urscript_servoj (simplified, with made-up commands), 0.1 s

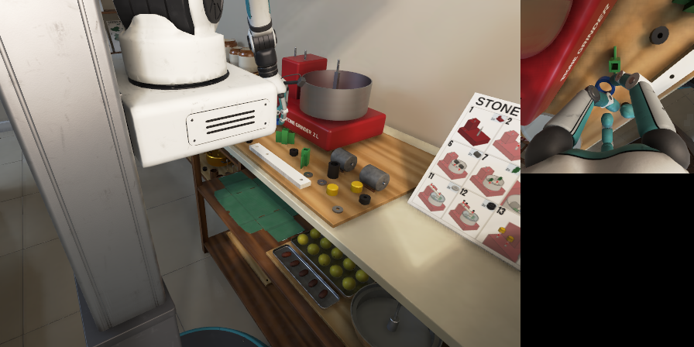R joints -45 51 100 -26 25 -98, 487 358 933, 20 -6 -98, -95 25 -21, 32, tips 0 18 123, 19 -5 149, 16 22 108, -16 22 109, -25 -5 152. Torso joints 854. Base. Camera -96 -476 1347, 45 72 -53, 85 -53 0
servoj([-0.7801, 0.8828, 1.7536, -0.4487, 0.4403, -1.7031])
rq_move(204)
set_thumb([0.000, 0.018, 0.123])
set_index([0.019, -0.005, 0.149])
set_middle([0.016, 0.022, 0.108])
set_ring([-0.016, 0.022, 0.109])
set_little([-0.025, -0.005, 0.152])
set_torso([0.854])
set_base([0.000, 0.000, 0.0000])

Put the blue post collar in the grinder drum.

servoj([-0.8607, 0.9367, 1.6600, -0.4142, 0.4909, -1.6621])
set_index([0.010, -0.004, 0.145])
set_little([-0.015, -0.004, 0.149])
